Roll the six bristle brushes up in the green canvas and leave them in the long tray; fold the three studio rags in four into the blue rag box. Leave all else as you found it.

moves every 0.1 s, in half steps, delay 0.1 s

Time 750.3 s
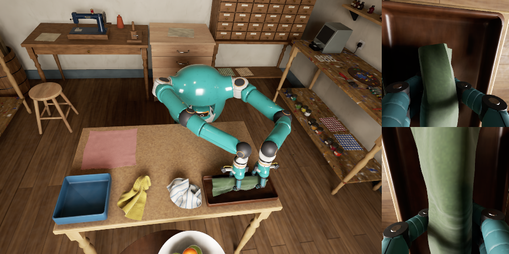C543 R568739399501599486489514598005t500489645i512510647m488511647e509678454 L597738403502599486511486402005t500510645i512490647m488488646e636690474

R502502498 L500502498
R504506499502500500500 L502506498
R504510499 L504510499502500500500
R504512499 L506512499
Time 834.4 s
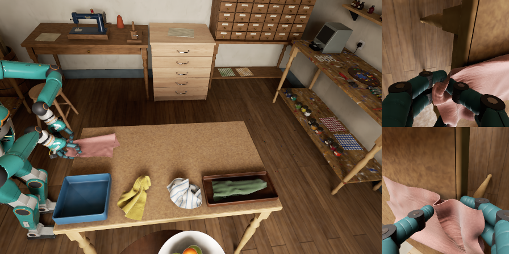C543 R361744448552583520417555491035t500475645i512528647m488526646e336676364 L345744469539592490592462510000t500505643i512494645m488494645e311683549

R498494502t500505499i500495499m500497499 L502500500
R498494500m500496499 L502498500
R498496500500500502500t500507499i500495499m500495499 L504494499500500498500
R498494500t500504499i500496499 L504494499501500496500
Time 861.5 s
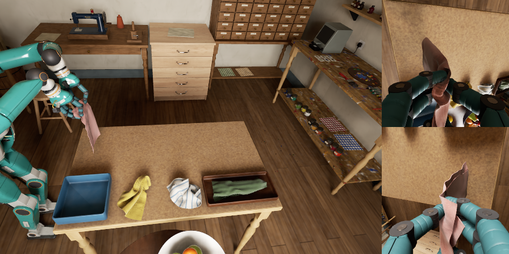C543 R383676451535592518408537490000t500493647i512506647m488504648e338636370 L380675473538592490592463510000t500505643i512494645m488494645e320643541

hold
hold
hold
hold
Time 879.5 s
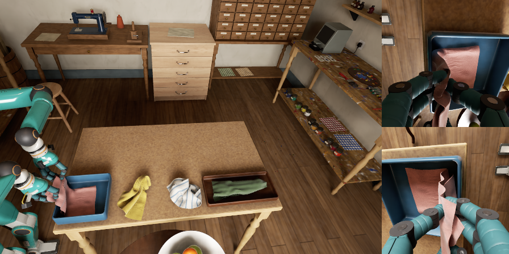C543 R374717369521596517403523489000t500493647i512506647m488504648e356654285 L371717391524596489597477511000t500505643i512494645m488494645e335666470

R512516502497500522500 L510516499497502522500
R512516502497500522500 L508516499497502522500
R510516499497500522500 L508514501497500522500
R508514499498500518500 L508512501498500518500
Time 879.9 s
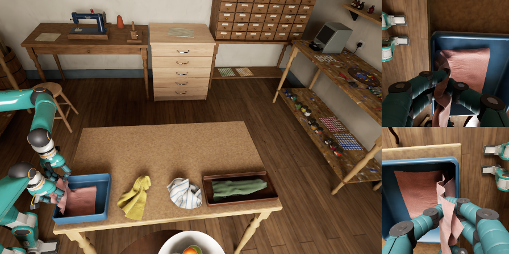C543 R376720369505599515401507489000t500493647i512506647m488504647e357657287 L372720391508599487599493511000t500505643i512494645m488494645e336667467

R506510501498500514500 L506510499498500514500
R504504501 L504506501
hold
hold
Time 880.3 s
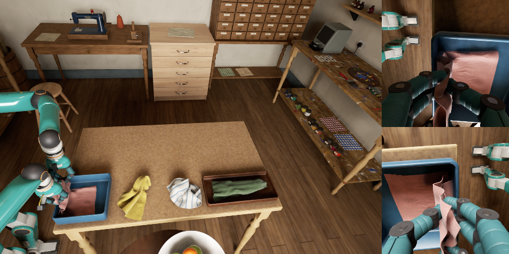C543 R377722369495599514401496489000t500493647i512506647m488504647e358659289 L373722391498599486599504511000t500505643i512494645m488494645e337669465

hold
B502500500
B510500500
B523501500
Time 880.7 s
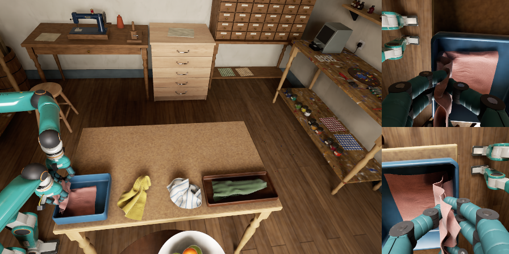C543 R377722369495599514401497489000t500493647i512506647m488504647e359659290 L374722392498599486599503511000t500505643i512494645m488494645e339669465

B531501500
B527500500
hold
hold
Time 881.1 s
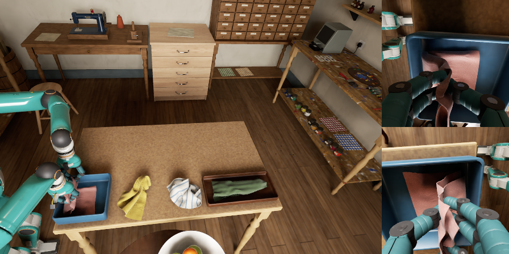C543 R390723371494599513401496489000t500493647i512506647m488504647e370659291 L386723393498599486599504511000t500505643i512494645m488494645e349669467

hold
hold
hold
hold
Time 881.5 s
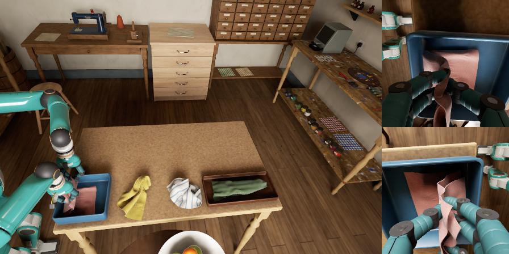C543 R387722370496599514401497489000t500493647i512506647m488504647e369659291 L384722393499599486599503511000t500505643i512494645m488494645e348668466

hold
hold
hold
hold
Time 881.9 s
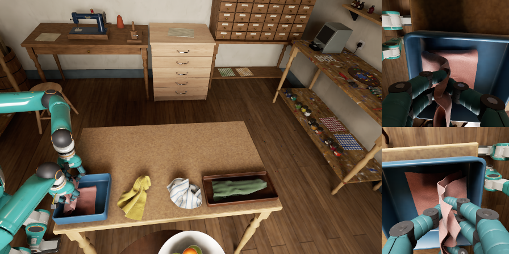C543 R388722370495599514401497489000t500493647i512506647m488504647e369659291 L384722393498599486599503511000t500505643i512494645m488494645e348669467

R506506501499500508500 L504506501499500508500
R508512501498500516500 L506512501498500516500
R512518502497500522500 L510518501497500522500
R516522500497500524500 L512522502497500526500
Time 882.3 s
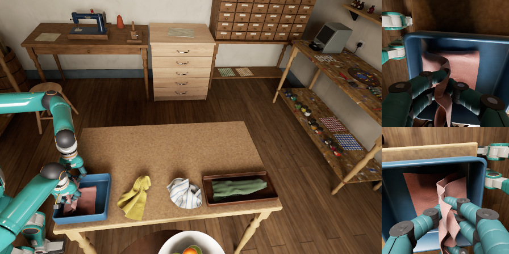C543 R389724371490599513401491489000t500493647i512506647m488504647e369660293 L385723393493599485599509511000t500505643i512494645m488494645e349669465

R518524502497500526500 L512524502497500526500
R516524502496500528500 L512526504497500526500
R514522502497500524500 L512524504497500524500
R514522502497500520500 L512522502497500522500
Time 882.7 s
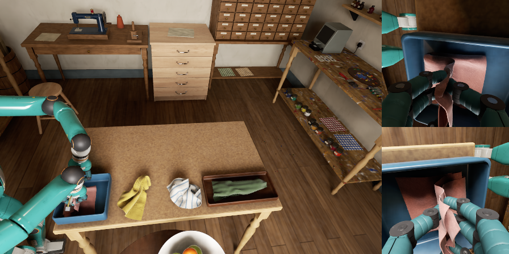C543 R392729371468594510405469489000t500493647i512506647m488504647e371666303 L387729393471594483595531511000t500505643i512494645m488494645e352673456

R516522500498500516500 L514520502498500518500
R518522500498500514500 L514522502498500514500
R518520502498500514500 L514522502498500512500
R516520502498500512500 L514520502498500512500
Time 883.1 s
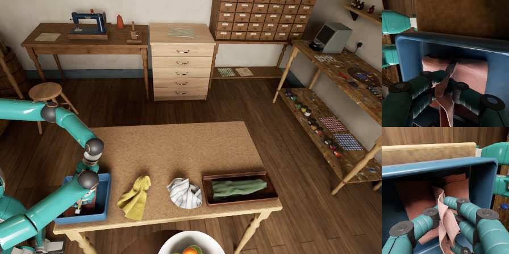C543 R395734371456590509410457490000t500493647i512506647m488504647e371670312 L390733394459589481590543510000t500505643i512494645m488494645e354675448

R514518504499500510500 L514520502499500510500
R514516502499500508500 L514518502499500508500
R512512502499500506500 L510514501499500508500
R508510501497500506500 L508510501499500506500
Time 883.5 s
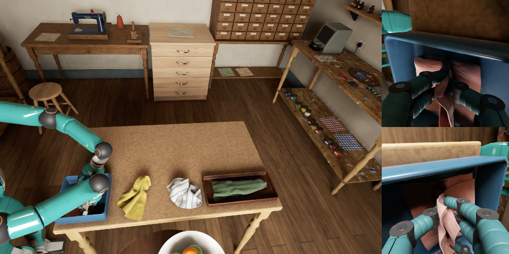C543 R397737371450586509413451490000t500493647i512506647m488504647e370672319 L392737394453586480587549510000t500505643i512494645m488494645e355676441

R504506501
R502502500500500500500
hold
hold
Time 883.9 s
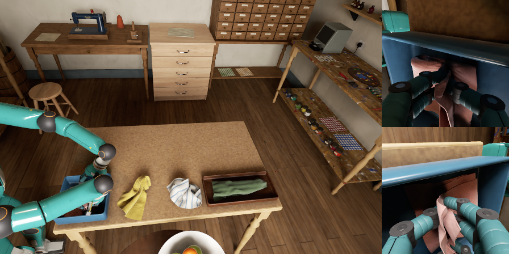C543 R398739371448585508415449490000t500494647i512506647m488504647e369672324 L393738394451585480585552510000t500505643i512494645m488494645e355676437

R500506500 L500504500
R500510500 L500508500
R498512498500500498500 L500508500500500498500
R498510498501500496500 L502506500501500496500
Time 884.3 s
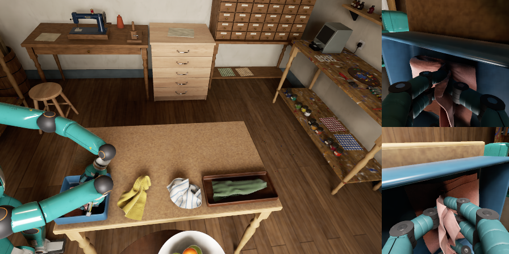C543 R398740371448585508415449490000t500494647i512506647m488504647e369673324 L393739394451585480585551510000t500505643i512494645m488494645e355677437

R500506498501500496500 L502502502501500496500
Rt500524486 L502500500501500496500
R500498500501500496500t500518490i500488493m500487493 L502500500501500496500t500490495i500509496m500509496
R500498498501500494500t500507496i500495497m500496497 L502498500501500494500t500499500i500501500m500501500
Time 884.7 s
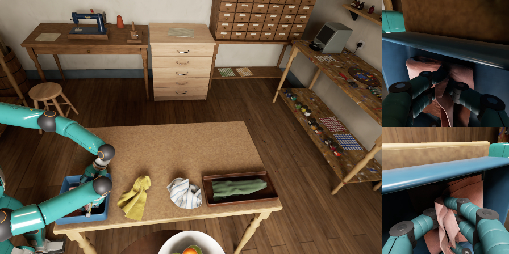C543 R398741371450586508414451490000t500494646i512506647m488504647e369673322 L394739394453586480587549510000t500505643i512494645m488494645e355677438

R502498498501500494500t500495499i500505499m500507499 L504498501501500494500t500506502i500495501m500495501
R504498501501502494500t500497499i500501499m500504499 L504498503501500494500t500509503i500493502m500493502
R504498501501502492500t500492500i500507500m500509500 L504498501501500492500t500510502i500492501m500493501
R504498501501500492500t500495500i500505500m500506500 L504496501501500490500t500506501m500495501
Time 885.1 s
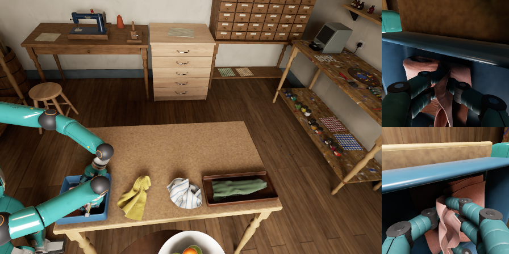C543 R399741371455589509411456490000t500491645i512508646m488508646e370672317 L395739394458589481589544510005t500511645i512489646m488489646e354676442

R504498501501500492500t500495500i500506500m500506500 L504496501501500490500i500498500
R504496501501500490500t500497500i500504500 L502498500501500492500t500501500i500498500m500498500
R504498501501500490500t500497500 L504498503501500492500
R504500501501500490500i500503500m500502500 L504498501501500490500t500502500i500498500m500498500
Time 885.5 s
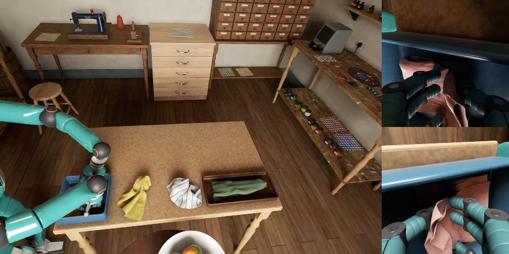C543 R400740371460591510408461490012t500485646i512514646m488514646e370672315 L395739394463591482592539510013t500516646i512486647m488486647e354676445

R502500500502500488500t500498500i500502500 L504500501502500488500
R502500498502500486500t500498500i500502500m500502500 L504500503502500486500t500502500i500498500m500498500
R504500499502500486500 L506500503502500486500
R504500501502500484500t500498500i500502500m500502500 L506498501502500484500t500501500i500498500m500498500
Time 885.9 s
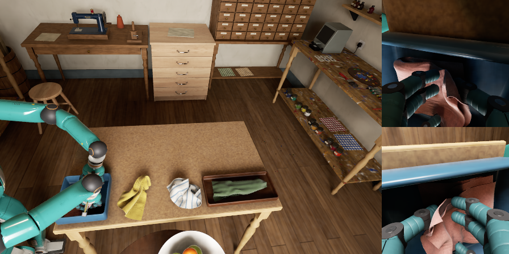C543 R401740371470595511405471489017t500482646i512516646m488516646e370670309 L397739395473595483595529510017t500518646i512484647m488484647e353675450

R506500501502500482500 L504498501502500482500t500501500
R504500499503500480500t500498500i500502500m500502500 L504498501502500482500t500502500i500498500m500498500
R504500499503500480500 L506500501502498482500
R506500499503500480500t500498500i500502500m500502500 L508500503503498480500t500502500i500498500m500498500
